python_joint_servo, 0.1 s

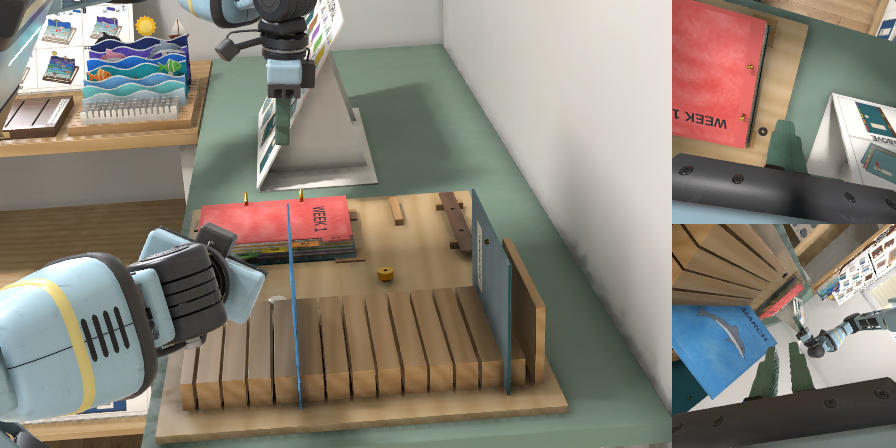R joints 41 73 -33 129 132 -38 -50, 366 -161 167, 10 95 -29, -88 22 41, 14. L joints 106 71 -83 112 88 -91 41, 435 379 119, -9 0 -100, 0 100 0, 0. Torso joints 373. Base. Camera 446 -1199 628, 4 92 -38, 100 -6 -5
right.servo_j([0.712, 1.270, -0.579, 2.260, 2.306, -0.656, -0.880])
right.gripper.move(0.014)
left.servo_j([1.854, 1.244, -1.441, 1.957, 1.531, -1.582, 0.709])
left.gripper.move(0.000)
torso.move(0.373)
base.move(0.000, 0.000, 0.000)

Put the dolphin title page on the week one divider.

right.servo_j([0.796, 1.284, -0.547, 2.190, 2.275, -0.812, -0.913])
